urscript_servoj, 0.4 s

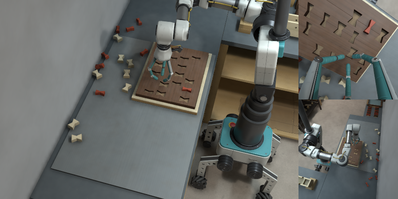R joints 100 8 -81 106 93 -99 8, 507 137 890, 1 0 -100, 0 100 0, 30, tips 0 -21 200, 19 11 200, -19 10 200. Torso joints 227. Base. Camera 257 1370 2259, 15 -61 -78, -96 -27 2
servoj([1.7537, 0.1372, -1.4132, 1.8461, 1.6261, -1.7222, 0.1481])
rq_move(211)
set_thumb([0.000, -0.021, 0.200])
set_index([0.019, 0.011, 0.200])
set_middle([-0.019, 0.010, 0.200])
set_torso([0.227])
set_base([0.000, 0.000, 0.0000])

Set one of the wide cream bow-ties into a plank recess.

servoj([1.7535, 0.1231, -1.4204, 1.6956, 1.6039, -1.7207, 0.2099])
rq_move(203)
set_thumb([0.000, -0.024, 0.200])
set_index([0.021, 0.013, 0.200])
set_middle([-0.022, 0.012, 0.200])
